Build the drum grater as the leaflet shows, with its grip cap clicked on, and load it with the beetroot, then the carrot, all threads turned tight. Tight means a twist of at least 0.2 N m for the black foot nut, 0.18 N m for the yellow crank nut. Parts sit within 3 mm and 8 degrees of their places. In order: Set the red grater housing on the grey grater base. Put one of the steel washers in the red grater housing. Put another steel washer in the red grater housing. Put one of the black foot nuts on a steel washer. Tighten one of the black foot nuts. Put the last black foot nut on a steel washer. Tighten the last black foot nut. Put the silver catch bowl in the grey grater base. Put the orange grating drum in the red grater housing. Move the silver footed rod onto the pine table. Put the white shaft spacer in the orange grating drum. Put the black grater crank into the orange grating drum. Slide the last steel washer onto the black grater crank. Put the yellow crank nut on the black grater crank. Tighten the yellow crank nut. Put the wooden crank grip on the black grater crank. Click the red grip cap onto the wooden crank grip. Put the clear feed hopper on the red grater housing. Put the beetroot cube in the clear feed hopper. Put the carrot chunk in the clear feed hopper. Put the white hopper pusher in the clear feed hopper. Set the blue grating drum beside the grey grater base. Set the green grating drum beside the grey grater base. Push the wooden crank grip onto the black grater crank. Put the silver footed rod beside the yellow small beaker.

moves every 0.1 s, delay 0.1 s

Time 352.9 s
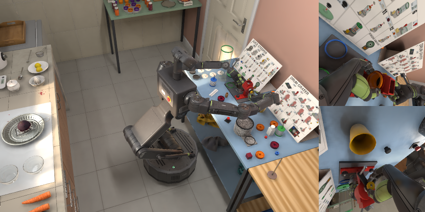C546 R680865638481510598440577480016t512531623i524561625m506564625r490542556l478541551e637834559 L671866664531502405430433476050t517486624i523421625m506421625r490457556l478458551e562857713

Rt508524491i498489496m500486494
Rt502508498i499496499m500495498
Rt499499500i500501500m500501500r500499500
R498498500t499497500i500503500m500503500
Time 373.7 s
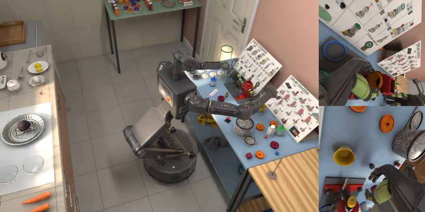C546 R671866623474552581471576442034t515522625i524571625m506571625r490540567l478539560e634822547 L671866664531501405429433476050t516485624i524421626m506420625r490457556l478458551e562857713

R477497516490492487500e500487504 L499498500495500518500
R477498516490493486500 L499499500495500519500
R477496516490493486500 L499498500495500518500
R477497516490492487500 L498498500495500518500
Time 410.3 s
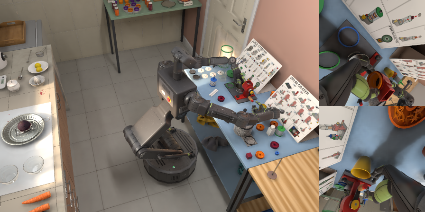C546 R685878619469498595481598496029t515525625i524568625m506569625r490540566l479539560e633838545 L671866664530503405470405488049t514486624i524422625m507421625r490457556l478458551e571844706

hold
hold
hold
R500482490500500499500t500491500i500509500m500508500 Lt503470493i499514497m499515496
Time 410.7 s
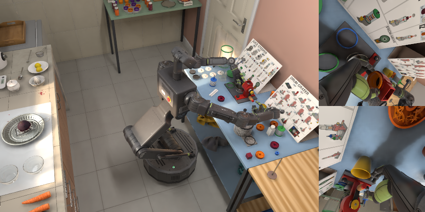C546 R685878619469497595481598496029t515525625i524568625m506569625r490540566l479539560e633839545 L671866664530502405469406488049t514486624i524422625m507421625r490457556l478458551e571845707

R501467479500500497500 Lt500495500i500502500m500503500
R497464466500501493500 L498498500t500502500i500498500m500498500
R492470458500501490500 Lt500503500i500496500m500496500
R490474452500501487500 Lt500509499i499493500m500492500r500501501l500501501
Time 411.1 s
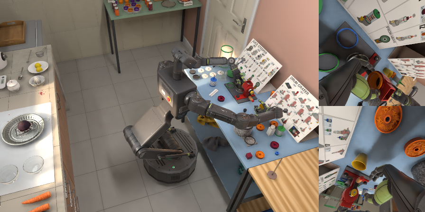C546 R684865605470500595490599497045t515516625i524577625m506577625r490540566l479539560e628833533 L671866664530502405469406488055t514489624i525419625m507418625r490457556l478458551e571845707

R490477452499501486500 Lt501513499i499486500m500486500r500501502l500500503
R489479451499501486500 Lt501508500i499492500m500492500r500502506l500501504
R488479451500501485500 L498498504500500499500t501501501i500498500m500499500r500501504l501502506
R487480451498501486500 L493495516502502498500r500501506
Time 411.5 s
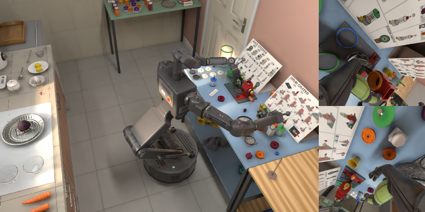C546 R680856584473507596511599496046t515516625i524577625m506577625r490540566l479539560e616829516 L671866664530502405468406488075t515499624i524409625m507408625r490459561l478459555e570845707

R487481451495501487500 L489491528504503496500m500503500r500501505l500500502e493491514
R485485451491501488500 L488485528508506493500t500499500l500500502
R484488453487502489500 L489480520511508491500t500499500r500500502
R483493457484502492500 L490480515513510490500
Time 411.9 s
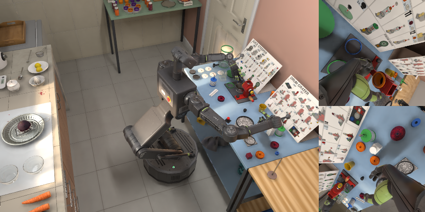C546 R675851563478524595529594483046t515516625i524577625m506577625r490540566l479539560e603828505 L666860674523510403459411481071t515496625i524410626m507411625r490460565l478460559e567840713

R484497463483502494500 L489484516513510489500
R485500468482502495500 L487489519513510489500l501501501
R485501472482502496500 L486494521513509489500
R485502475482502497500e488503493 L485496521513509489500
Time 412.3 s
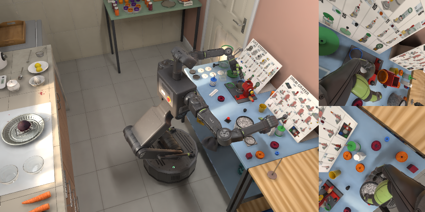C546 R669852547484549586536584459046t515516625i524577625m506577625r490540566l479539560e595828500 L661856682511527404442424471070t515496625i524411626m507411625r490460566l479461560e564836718

R485503477482502498500e490504494 L485497521513510489500
R486503478481502498500e491503495 L485497520513510489500
R486504478481503499500e490501495 L485497520512510489500
R486505479481503499500e490500495 L485497521512510489500
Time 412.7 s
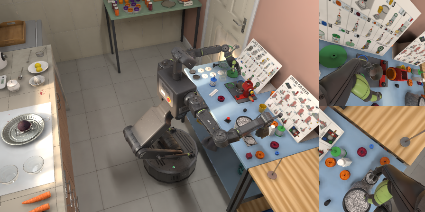C546 R664855536489571569536568436046t515516625i524577625m506577625r490540566l479539560e590829498 L654856691503544410426441468070t515496625i524411626m507411625r490460566l479461560e558836724

R486505480482502498500e490500495 L485497521513509489500
R486505480482502498500e490501495 L484497521513509489500
R486505479481503499500e489500495 L484498520513510489500
R486505480481503499500e490499496 L484497520513510489500
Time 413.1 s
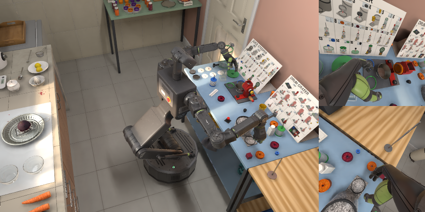C546 R659858526494588548535547419046t515516625i524577625m506577625r490540566l479539560e585829496 L648856700500560420413460470070t515496625i524411626m507411625r490460566l479461560e552835729

R486506480481502498500e489499495 L484497520513509490500
R486506480482502498500e488499495 L484499520513509490500
R486506479482503499500e487494497 L485501519512510489500
R486507480481503499500e488491497 L486505518512510489500
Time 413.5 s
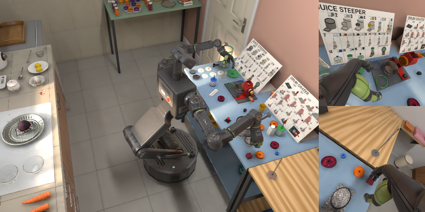C546 R653862516498598522532522408046t515516625i524577625m506577625r490540566l479539560e580828494 L642857709500575434405480477070t515496625i524411626m507411625r490460566l479461560e544836734

R487511481482502498500e485487497 L487509517513510489500
R490524485486502498500e488487498 L488513515513510489500
R493535490490501499500 L489515512512509490500
R496525495 L493509507507505494500
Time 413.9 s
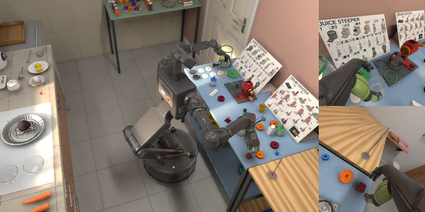C546 R649872508500600501530500405046t515516625i524577625m506577625r490540566l479539560e575823493 L637862716504586449401498489070t515496625i524411626m507411625r490460566l479461560e537839738

R498509499 L497504503
hold
L500499500500500500500
hold
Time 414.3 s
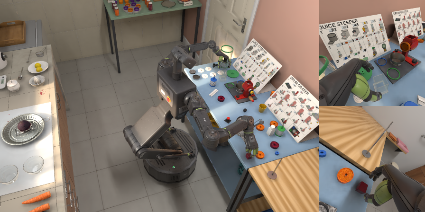C546 R649875508500600500530500405046t515516625i524577625m506577625r490540566l479539560e575823493 L636864717505587451400500491070t515496625i524411626m507411625r490460566l479461560e536840738

L499499501
hold
R500498501
hold
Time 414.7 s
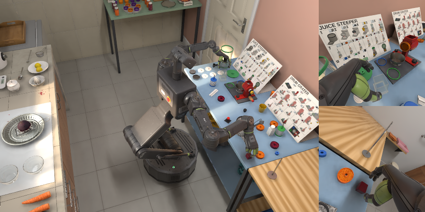C546 R649875508500600500530500405046t515516625i524577625m506577625r490540566l479539560e575823493 L636863717505587451400500491070t515496625i524411626m507411625r490460566l479461560e536840738

hold
hold
L499509495t500496500i500504500m500505500
L500518490500501499500
L500522488i500504500m500505500
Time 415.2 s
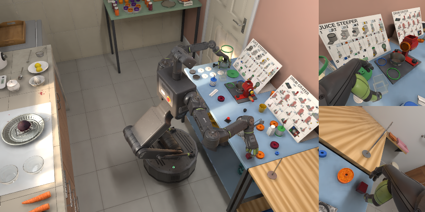C546 R649875508500600500530500405046t515516625i524577625m506577625r490540566l479539560e575823493 L636866715505587451400500491066t515494625i524413626m507413625r490460566l479461560e536842738

L500520489t500497500i500504500m500505500
L500515492t500497500i500504500m500505500
L500509495t500497500i500504500m500505500
L499504498t500496500i500505500m500505500
